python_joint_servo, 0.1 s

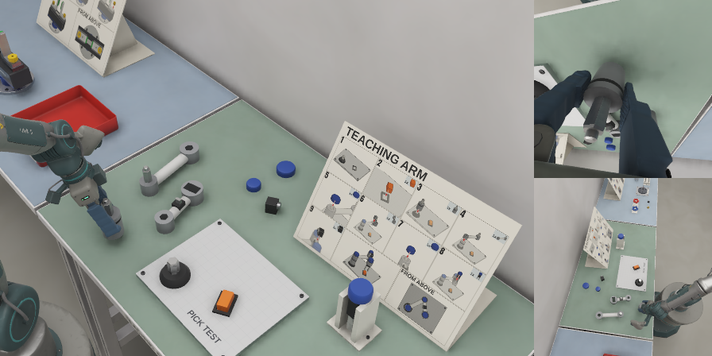R joints -33 -4 139 -25 39 76, 351 132 55, 27 -14 -95, 41 91 -2, 49. Torso joints 17. Base. Camera -37 -832 1134, 48 53 -70, 74 -67 0
arm.servo_j([-0.576, -0.071, 2.431, -0.432, 0.673, 1.320])
arm.gripper.move(0.049)
torso.move(0.017)
base.move(0.000, 0.000, 0.000)

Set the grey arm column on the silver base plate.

arm.servo_j([-0.504, -0.149, 2.396, -0.373, 0.759, 1.190])
arm.gripper.move(0.040)
